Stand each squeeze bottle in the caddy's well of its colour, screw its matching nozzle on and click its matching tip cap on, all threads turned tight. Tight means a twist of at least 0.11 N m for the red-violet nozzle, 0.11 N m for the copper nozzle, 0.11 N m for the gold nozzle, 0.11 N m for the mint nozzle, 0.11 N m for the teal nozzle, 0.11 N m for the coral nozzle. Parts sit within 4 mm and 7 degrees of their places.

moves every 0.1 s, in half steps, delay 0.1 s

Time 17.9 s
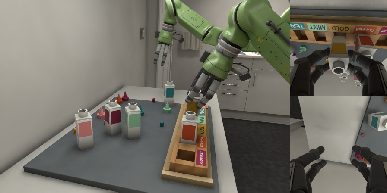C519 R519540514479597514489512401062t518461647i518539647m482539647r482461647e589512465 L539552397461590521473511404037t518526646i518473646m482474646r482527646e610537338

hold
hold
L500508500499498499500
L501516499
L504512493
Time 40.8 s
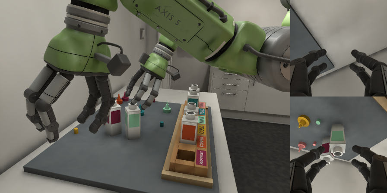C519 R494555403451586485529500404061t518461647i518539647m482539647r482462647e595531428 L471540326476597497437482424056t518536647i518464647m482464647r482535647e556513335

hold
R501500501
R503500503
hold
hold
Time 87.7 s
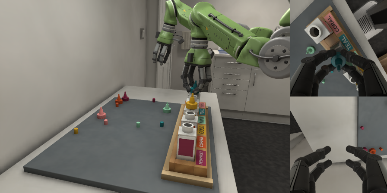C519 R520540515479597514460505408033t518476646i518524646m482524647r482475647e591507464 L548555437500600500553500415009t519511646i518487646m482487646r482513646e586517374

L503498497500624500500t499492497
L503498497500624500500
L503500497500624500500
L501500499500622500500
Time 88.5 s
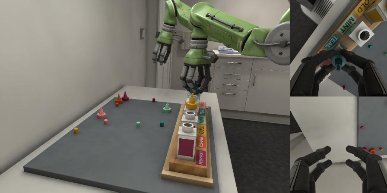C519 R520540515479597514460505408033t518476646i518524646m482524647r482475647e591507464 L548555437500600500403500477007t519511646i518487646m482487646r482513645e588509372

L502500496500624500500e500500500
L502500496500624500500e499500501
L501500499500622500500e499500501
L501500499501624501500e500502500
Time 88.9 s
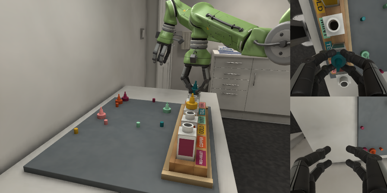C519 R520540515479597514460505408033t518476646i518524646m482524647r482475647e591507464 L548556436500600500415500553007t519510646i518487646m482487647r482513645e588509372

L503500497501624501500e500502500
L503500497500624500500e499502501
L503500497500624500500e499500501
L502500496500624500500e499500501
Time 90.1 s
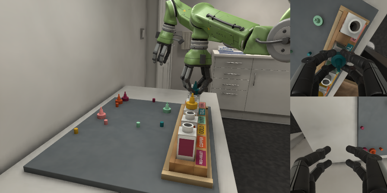C519 R520540515479597514460505408033t518476646i518524646m482524647r482475647e591507464 L548556436499600500599500514007t519510646i518487646m482488647r482512646e588507371

Lt499493497i500509496m500512495r500490496
Lt499495498i500508497m500510496r500492497
L503500497499498499500t499501499i500501499m500503498r500498499
L503500497500496500500t499508501i500494501m500495500r500505501
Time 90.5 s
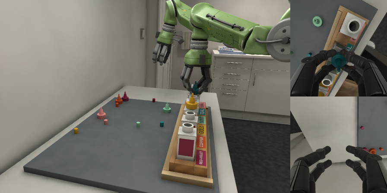C519 R520540515479597514460505408033t518476646i518524646m482524647r482475647e591507464 L548556437500600500599500513008t519511646i518487646m482487646r482513646e588507372

L500500497500496500500t499510501i500492501m500492500r500508501
L502500496500496500500t499510501i500492501m500492500r500508501
Lt500505500i500494501m500494500
L501496499500474500500t500501500i500498500m500498500r500502500
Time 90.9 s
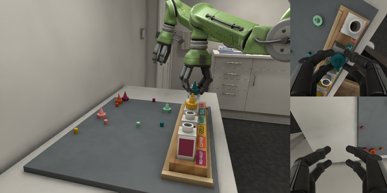C519 R520540515479597514460505408033t518476646i518524646m482524647r482475647e591507464 L548556436500600500599500516026t518521647i518480646m482480646r482520647e588507372

L501492499500430500500
L501494499500396500500t500499500i500501500
L500496497500382500500
L500498497500378500500
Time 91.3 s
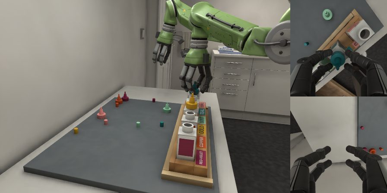C519 R520540515479597514460505408033t518476646i518524646m482524647r482475647e591507464 L548555437500600500583500556027t518521647i518479647m482479646r482521647e587509372

L503498497501376501500
L503500497501376501500
L503500497500376500500e496512507
L500498497499376499500e496500504
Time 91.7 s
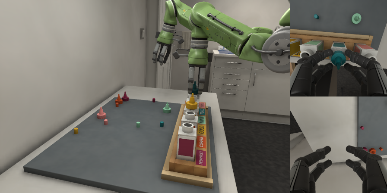C519 R520540515479597514460505408033t518476646i518524646m482524647r482475647e591507464 L548555437500600500497500600026t518521647i518479647m482479646r482521647e587515373

L500498497500376500500e498496504
L501500499500376500500e499498501
L503498497500376500500e500500503
L502498496500376500500e497500503
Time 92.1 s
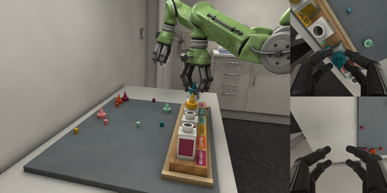C519 R520540515479597514460505408033t518476646i518524646m482524647r482475647e592507464 L548555437500600500427500569026t518521647i518479647m482479646r482521647e587515373

L503498497500376500500e497500503
L501500499500376500500e497500503
L501500499500376500500e497500503
L500498497500376500500e497500503
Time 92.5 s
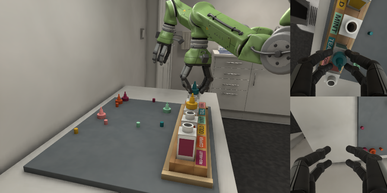C519 R520540515479597514460505408033t518476646i518524646m482524647r482475647e591507464 L548555437500600500401500486026t518521647i518479647m482479646r482521647e587515374

L502498496500376500500e499500501
L503498497500376500500e499500501
L503498497500376500500e499500501
L501498499500376500500e499500501
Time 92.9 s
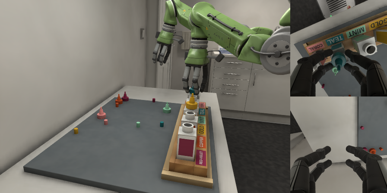C519 R520540515479597514460505408033t518476646i518524646m482524647r482475647e591507464 L548555436500600500449500414026t518521647i518479647m482479646r482521647e587515374

L500500497501376501500e497498500
L500500497501402501500
L503498497501450499500
L503498497
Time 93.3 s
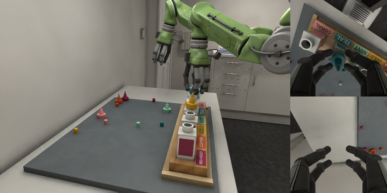C519 R520540515479597514460505408033t518476646i518524646m482524647r482475647e591507464 L548555437500600500529500404026t518521647i518479647m482479646r482521647e587515374

hold
hold
hold
Lt500497500i500503500m500502500r500497500
Lt500495500i500505500m500504500r500495500
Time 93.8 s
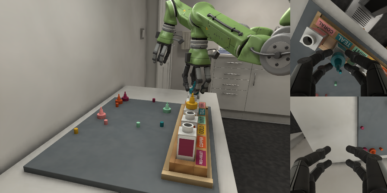C519 R520540515479597514460505408033t518476646i518524646m482524647r482475647e591507464 L548555437501600500535500406026t518521647i518479647m482479646r482521647e587515374

Lt500495500i500505500m500504500r500495500
Lt500495500i500505500m500504500r500495500
Lt500495500i500505500m500504500r500494500
Lt500495500i500505500m500505500r500494500
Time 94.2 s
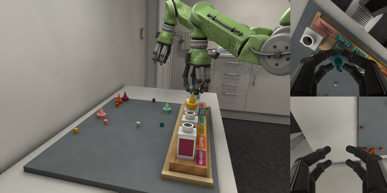C519 R520540515479597514460505408033t518476646i518524646m482524647r482475647e591507464 L548555437501600500535500406014t518515647i518485647m482483646r482516647e587515374

Lt500495500i500502500m500499500r500499500
Lt500497499i500504498m500504499r500495498
Lt500495497i500510496m500510496r500490495
Li500511495m500512495r500489495
Lt500495497i500510496m500511496r500490496
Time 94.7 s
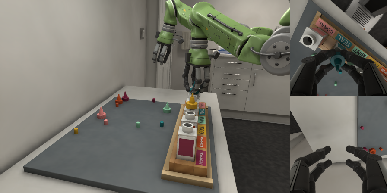C519 R520540515479597514460505408033t518476646i518524646m482524647r482475647e591507464 L548555437501600500535500406009t519511647i518487647m482483647r482514647e587515374

Lm500509497
L501500499500502500500i500508497
L501502499500516500500
L503504497500534500500
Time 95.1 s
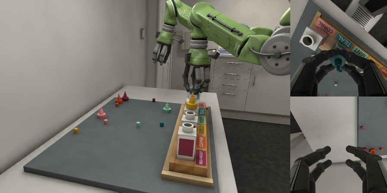C519 R520540515479597514460505408033t518476646i518524646m482524647r482475647e591507464 L548556437500600500531500405006t519511646i518488646m482485646r482514646e587515374

L502502496500562500500
L502502496501590501500
L502502496500602500500t500495498i500510496m500511496r500488495
L503502497500600500500t499494498i500512496m500512496r500487495
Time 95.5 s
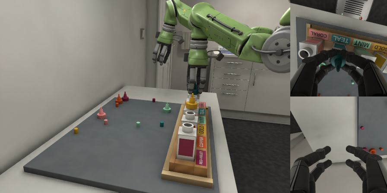C519 R520540515479597514460505408033t518476646i518524646m482524647r482475647e591507464 L548556437500600500483500401006t519510645i518488646m482485646r482513646e587514373

L503500497500576500500i500512495m500513495r500486494
L503500497500552500500t499493498m500512496r500487495
L503500497500538500500t500493497
L503500497500536500500
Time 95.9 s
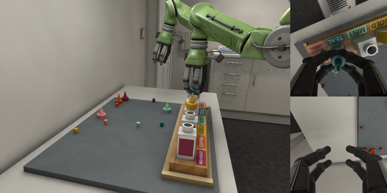C519 R519540515479597514460505408033t518476646i518524646m482524647r482475647e591507464 L548556437500600500435500424005t519510646i518489646m482486646r482513646e587511372

L503500497500534500500
L503500497500534500500
L502500496500534500500
L500500497500534500500
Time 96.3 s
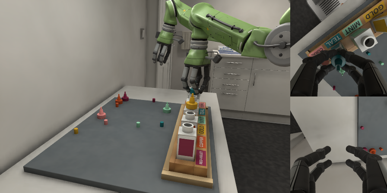C519 R520540515479597514460505408033t518476646i518524646m482524647r482475647e591507464 L548556437500600500418500442004t519509645i518489646m482486646r482513646e588510372

L500500497500534500500
L503500497500534500500e500504500
L503500497500536500500
L503500497500536500500
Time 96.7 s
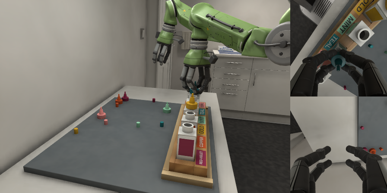C519 R520540515479597514460505408033t518476646i518524646m482524647r482475647e591507464 L548556437500600500408500461004t519509645i518489646m482486646r482513646e588509372

L503500497500534500500
L503500497500534500500e499500501
L503500497500534500500
L501500499500534500500
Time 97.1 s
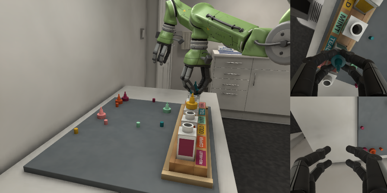C519 R520540515479597514460505408033t518476646i518524646m482524647r482475647e591507464 L548556437500600500401500486004t519509645i518489646m482486646r482513646e588509372

L501500499500534500500
L502500496500540500500
L502500496500564500500
L502500496500588500500
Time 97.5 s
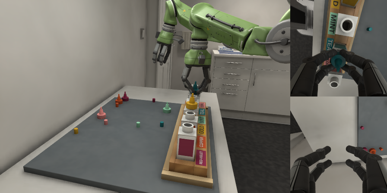C519 R520540515479597514460505408033t518476646i518524646m482524647r482475647e591507464 L548556437500600500401500515004t519509645i518489646m482486646r482513646e588508372

L501500499500602500500
L503500497500600500500
L503500497500576500500
L502500496500550500500
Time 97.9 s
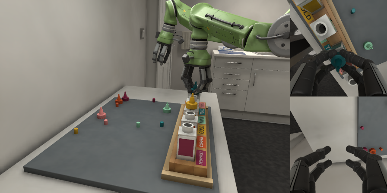C519 R520540515479597514460505408033t518476646i518524646m482524647r482475647e591507464 L548556437500600500437500578004t519509645i518489646m482486646r482513646e588504371

L500500497500538500500t499496498i500509496m500509496r500489496
L501500499501536501500t499495498i500510496m500511496r500487495
L503500497501534501500i500511496
L503498497500534500500t499496498i500509496m500509496r500489495
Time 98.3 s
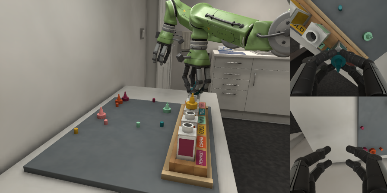C519 R520540515479597514460505408033t518476646i518524646m482524647r482475647e591507464 L548556437500600500457500590004t519509645i518489646m482486646r482513646e588503371

L502500496500538500500t499495498i500510496m500511496r500487495
L500500497500540500500i500509496m500509496r500488495
L503500497500540500500t499497499i500507498m500507498r500490497
L503500497500538500500t499496498i500508497m500509497r500489496
